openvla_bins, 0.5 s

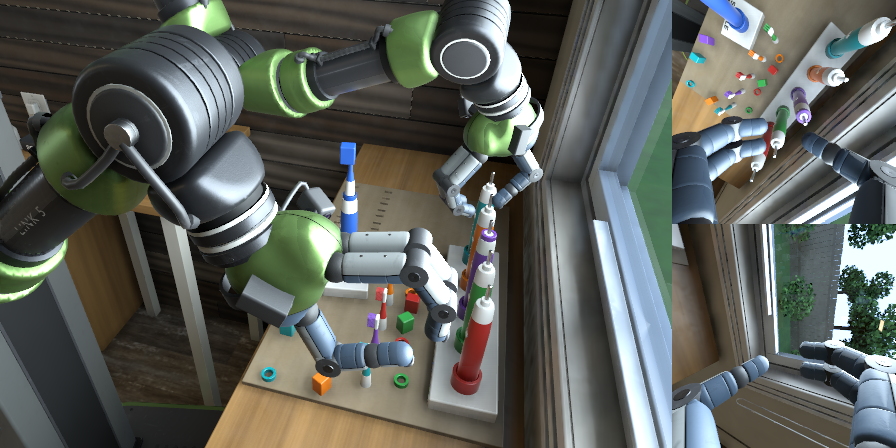R 66 83 363, 88 47 10, 43 -69 -58, 29, tips 0 -24 129, 12 23 131, -12 23 131. L 188 -20 677, -7 81 58, 95 -11 28, 33, tips 0 26 130, 12 -24 130, -12 -25 131. Base. Camera 623, 1 -80 -60

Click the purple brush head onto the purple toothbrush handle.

128 128 128 128 128 128 60 128 128 128 128 128 128 128 128 128 62 190 141 129 155 139 66 128 128 128 128 128 128 128 128 128 128 128 128
